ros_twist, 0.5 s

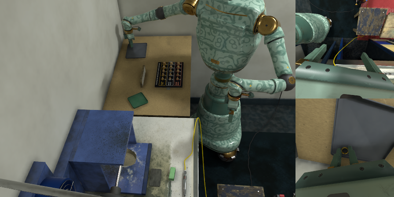R 131 -762 25, 0 1 -100, 49 87 1, 22. L 415 262 139, -1 0 -100, 93 37 0, 110. Base. Camera 1426 642 1358, -49 -49 -72, -63 77 -10

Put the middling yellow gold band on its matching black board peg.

right_twist: {linear: {x: -0.014, y: 0.074, z: 0.129}, angular: {x: -0.01, y: -0.01, z: 0.49}}
right_gripper: {position: 0.000}
left_twist: {linear: {x: 0.000, y: 0.000, z: 0.000}, angular: {x: 0.00, y: 0.00, z: 0.00}}
left_gripper: {position: 0.110}
cmd_vel: {linear: {x: 0.000, y: 0.000}, angular: {z: 0.000}}
